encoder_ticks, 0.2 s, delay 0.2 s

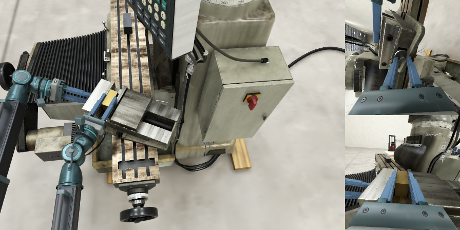R joints -42 182 212 -85 -24 -95, 870 437 103, 95 30 -4, 30 -95 0, 32. L joints 40 232 235 70 -96 18, 845 539 33, 52 -78 -33, -45 7 -89, 23. Torso joints 726. Camera 584 -29 898, 41 27 -87, 61 -79 5
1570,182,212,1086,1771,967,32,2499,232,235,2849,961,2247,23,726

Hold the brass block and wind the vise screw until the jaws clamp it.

1570,182,212,1082,1771,970,0,2500,232,235,2846,955,2346,33,726
